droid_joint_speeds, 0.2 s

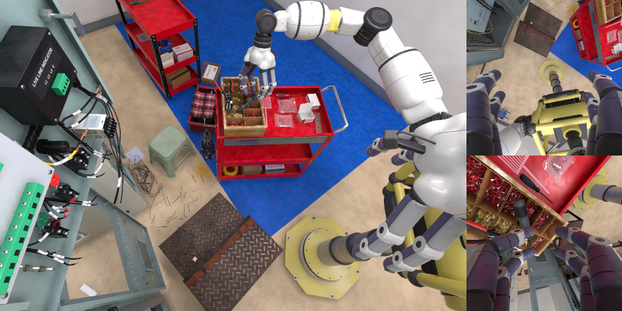R joints 116 65 -117 78 -58 87 51, 706 -632 999, -3 35 -93, -75 61 26, 50, tips 29 -38 234, 29 38 234, -29 38 234, -29 -37 234. L joints 157 14 -111 79 -27 105 -44, 462 69 1502, 0 0 -100, -25 -97 0, 202, tips 29 117 235, 29 -117 235, -29 -117 235, -29 117 235. Torso joints 611. Camera 783 249 1960, -1 -46 -89, -99 -12 7

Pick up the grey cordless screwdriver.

[0.17, -0.06, -0.21, 0.00, -0.10, -0.02, -0.12, 0.75, 0.000, 0.000, 0.000, 0.000, 0.000, 0.000, 0.000, 0.000, 0.000, 0.000, 0.000, 0.000, 0.00, 0.00, 0.00, 0.01, 0.00, -0.01, 0.00, 0.00, 0.000, 0.000, 0.000, 0.000, 0.000, 0.000, 0.000, 0.000, 0.000, 0.000, 0.000, 0.000, 0.004]
